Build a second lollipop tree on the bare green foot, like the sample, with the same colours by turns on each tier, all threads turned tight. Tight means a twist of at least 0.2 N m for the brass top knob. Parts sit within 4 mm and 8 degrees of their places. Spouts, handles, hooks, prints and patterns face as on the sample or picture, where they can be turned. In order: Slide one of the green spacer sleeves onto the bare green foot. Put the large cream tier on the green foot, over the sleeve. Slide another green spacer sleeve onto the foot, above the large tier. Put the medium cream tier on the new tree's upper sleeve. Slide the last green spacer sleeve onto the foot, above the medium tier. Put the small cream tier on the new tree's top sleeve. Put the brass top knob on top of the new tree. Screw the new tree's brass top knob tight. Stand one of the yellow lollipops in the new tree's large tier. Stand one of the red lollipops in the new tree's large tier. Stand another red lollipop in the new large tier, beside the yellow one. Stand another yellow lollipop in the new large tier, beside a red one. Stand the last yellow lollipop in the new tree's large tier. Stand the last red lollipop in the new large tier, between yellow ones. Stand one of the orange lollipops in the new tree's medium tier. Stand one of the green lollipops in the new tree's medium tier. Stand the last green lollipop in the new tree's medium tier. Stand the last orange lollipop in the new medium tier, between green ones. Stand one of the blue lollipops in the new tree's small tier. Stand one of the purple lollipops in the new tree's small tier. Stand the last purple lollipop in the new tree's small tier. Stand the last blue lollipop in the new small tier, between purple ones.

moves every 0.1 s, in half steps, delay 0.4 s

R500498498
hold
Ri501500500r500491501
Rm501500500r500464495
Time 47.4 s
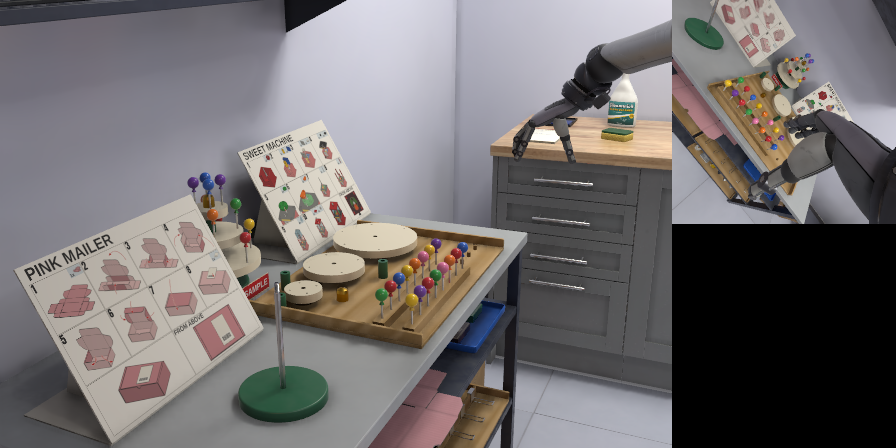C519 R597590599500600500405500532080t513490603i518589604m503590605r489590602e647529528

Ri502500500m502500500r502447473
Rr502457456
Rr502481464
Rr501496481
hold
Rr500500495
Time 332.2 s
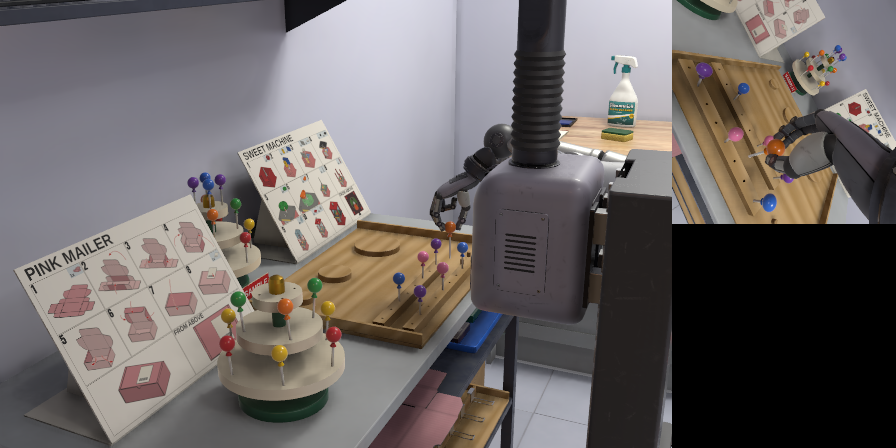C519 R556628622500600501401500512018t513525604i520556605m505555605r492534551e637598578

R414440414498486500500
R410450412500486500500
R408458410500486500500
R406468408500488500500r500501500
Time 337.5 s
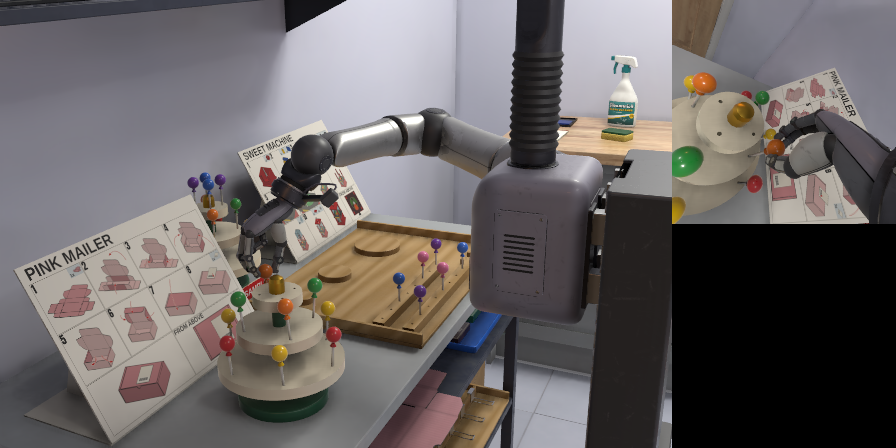C519 R467618539502600495407500464018t513525604i520556605m505555605r492536546e544576600

R502514496
R502516496
R500510498e498512500
hold
hold
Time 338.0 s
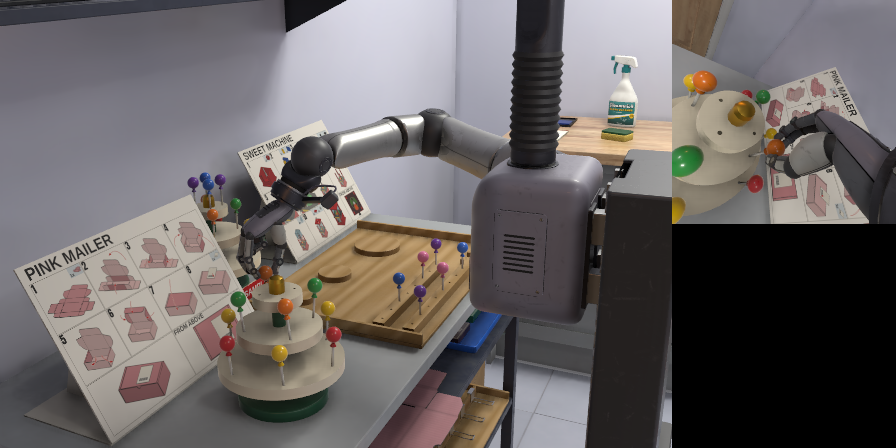C519 R467619539502600495407500464018t512525604i520556605m505555605r492536546e544576600

hold
Rt501514496i499492498m500493498
R500498496t500505499i500497499m500498499
Rt500499500i500501500m500501500
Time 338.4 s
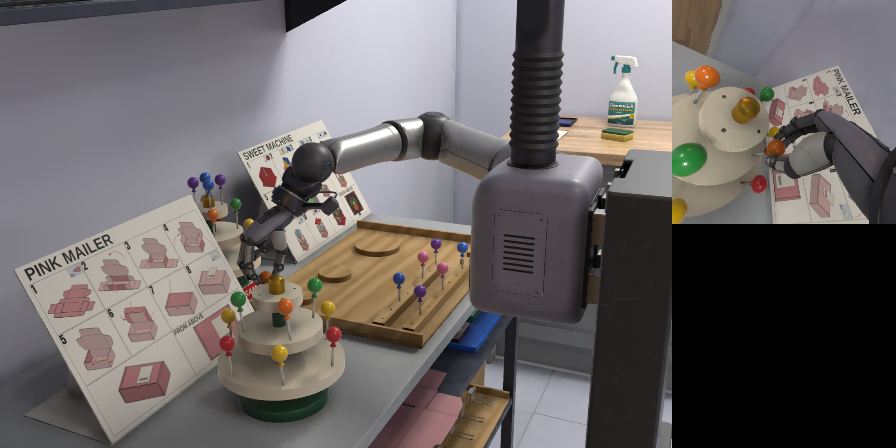C519 R467621539502600495407500464018t512525604i520556605m505555605r492536546e543578600

R500492498t500498500i500502500m500502500
R500472498t500497500i500504500m500503500
R504452502t500496500i500504500m500504500
R524452520t501492500i500507500m500508500r500499504
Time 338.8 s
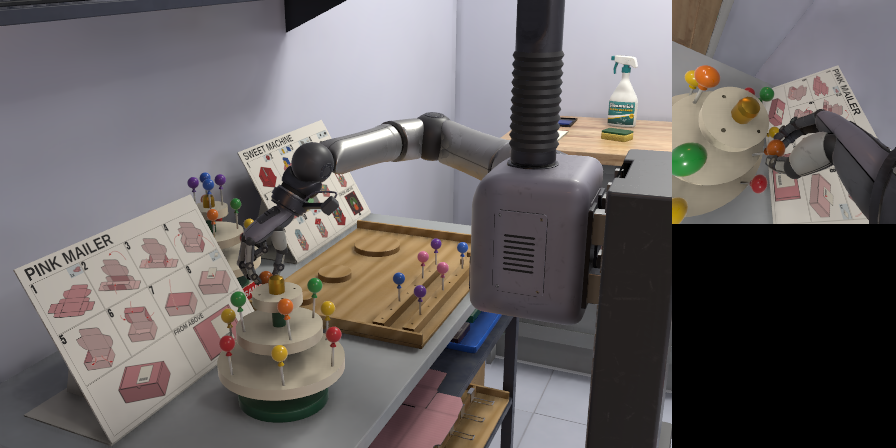C519 R467621539502600495407500464019t511524605i520556605m505555605r492536546e543578600

R547466543502500500500i500505500m500506500r500497505
R569496565r500498506e585512540
R581520581502500500500r500499505e607526544
R588534586502500500500r500500504e621534540
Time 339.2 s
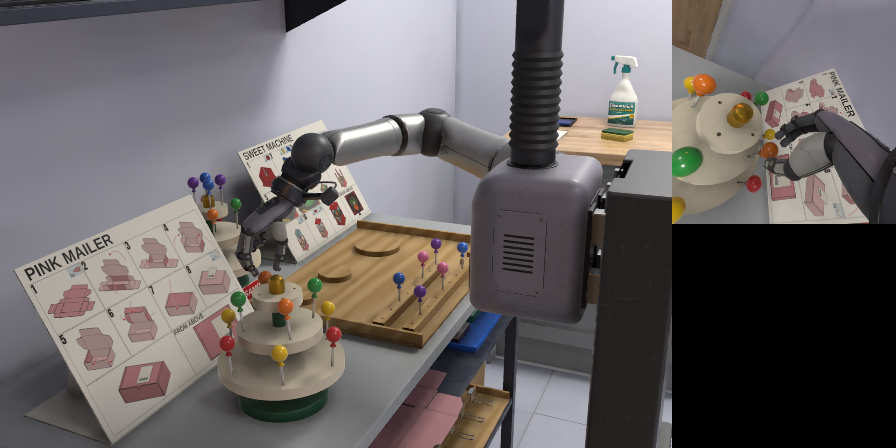C519 R468616539502600495407500464027t511520605i520560605m505559605r492536547e544576600

R590536588
R590538586504500500500
R590538586
R590540588
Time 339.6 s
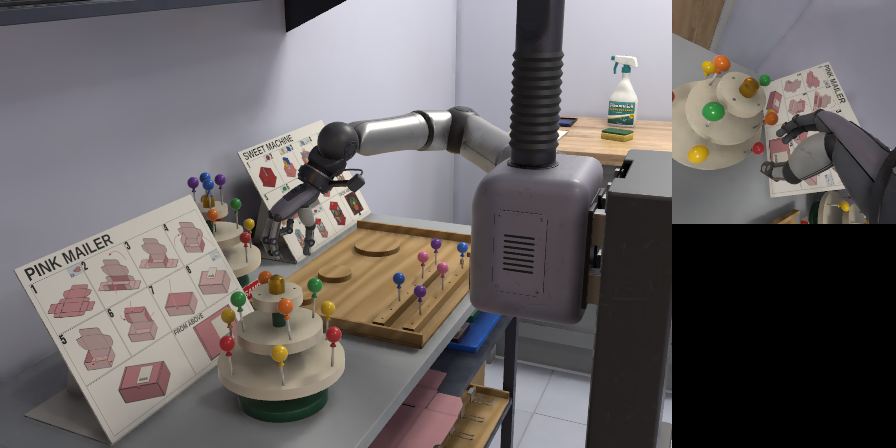C519 R480616552501600496407500464038t512514604i520565605m505564605r492534554e557577607

R590538588502500500500
R590538588
R590538588502500500500
R590538588502500500500
